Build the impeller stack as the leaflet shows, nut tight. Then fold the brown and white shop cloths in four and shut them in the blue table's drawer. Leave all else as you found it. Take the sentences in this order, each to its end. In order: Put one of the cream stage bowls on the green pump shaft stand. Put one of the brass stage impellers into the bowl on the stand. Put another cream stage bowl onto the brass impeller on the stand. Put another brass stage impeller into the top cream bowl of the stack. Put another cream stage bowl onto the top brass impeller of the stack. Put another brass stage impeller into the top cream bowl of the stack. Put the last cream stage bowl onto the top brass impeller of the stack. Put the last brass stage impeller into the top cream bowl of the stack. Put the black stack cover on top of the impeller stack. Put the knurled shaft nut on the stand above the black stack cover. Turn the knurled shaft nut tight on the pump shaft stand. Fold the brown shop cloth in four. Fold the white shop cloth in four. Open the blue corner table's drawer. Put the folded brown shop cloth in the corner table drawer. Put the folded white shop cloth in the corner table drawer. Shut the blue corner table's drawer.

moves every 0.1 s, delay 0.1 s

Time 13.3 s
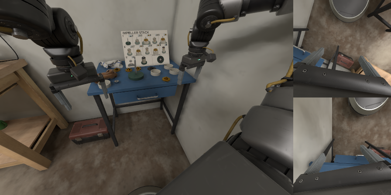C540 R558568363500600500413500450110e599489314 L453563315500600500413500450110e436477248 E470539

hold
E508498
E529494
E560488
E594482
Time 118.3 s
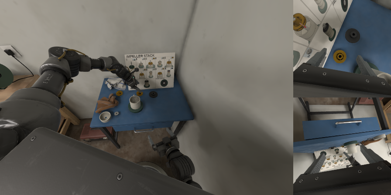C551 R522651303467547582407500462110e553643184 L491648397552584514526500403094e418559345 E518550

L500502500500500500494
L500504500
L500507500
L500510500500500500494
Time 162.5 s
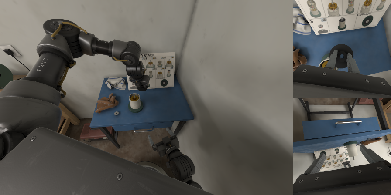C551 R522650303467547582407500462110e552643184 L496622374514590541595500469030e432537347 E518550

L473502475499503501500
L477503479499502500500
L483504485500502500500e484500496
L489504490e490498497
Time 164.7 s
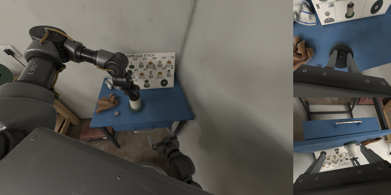C551 R522650303467547582407500462110e552643184 L484629363515591540594500465030e419542345 E518550

L500506500
L500506500
L500506499
L500506499
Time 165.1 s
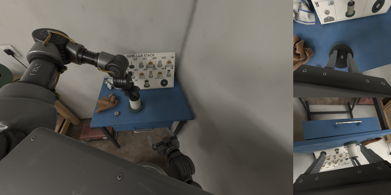C551 R522650303467547582407500462110e552643184 L484632363515591540594500465030e419544345 E518550

L500506500
L500506500
L500504500
L500500500
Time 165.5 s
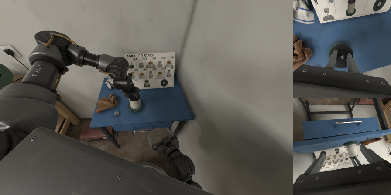C551 R522650303467547582407500462110e552643184 L484634363515591540594500465030e419546345 E518550

hold
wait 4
L500500500500500500516
hold
hold
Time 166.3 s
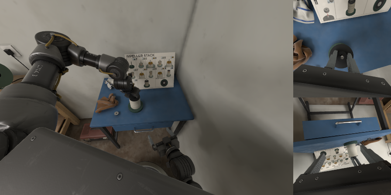C551 R522650303467547582407500462110e552643184 L484634363515591540594500465037e419546345 E518550

hold
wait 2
L500498499
L500494499
L499488499
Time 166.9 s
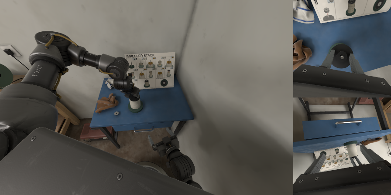C551 R522650303467547582407500462110e552643184 L484634363515591540594500465046e419546345 E518550

L497483499499500500500
L492481495496501501500
L484482491494501503500
L473488485490502504500
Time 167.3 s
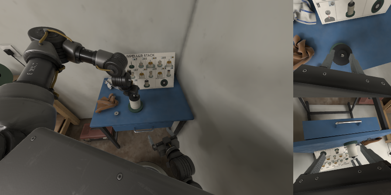C551 R522650303467547582407500462110e552643184 L482628362515591538593500464046e417541344 E518550

L464495481487502505500
L458503478485502506500
L457509477485503506500
L460518478486503506500
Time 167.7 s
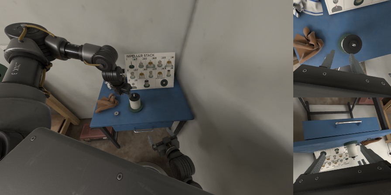C551 R522650303467547582407500462110e552643184 L467626354508598520592500461046e403539339 E518550

L466525480488502505500e481511492
L473534485491501504500
L478540488493501503500
L482541490495501503500
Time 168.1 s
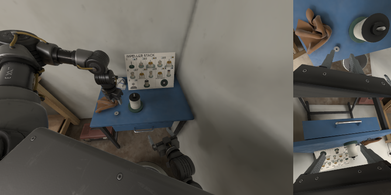C551 R522650303467547582407500462110e552643184 L455635347503600506591500459046e398543336 E518550

L486536493497501502500
L490526495498501501500
L494516497
L497507498
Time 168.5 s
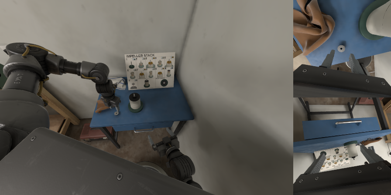C551 R522650303467547582407500462110e552643184 L449649344500600500591500458046e396552336 E518550

hold
hold
hold
hold
L501502500
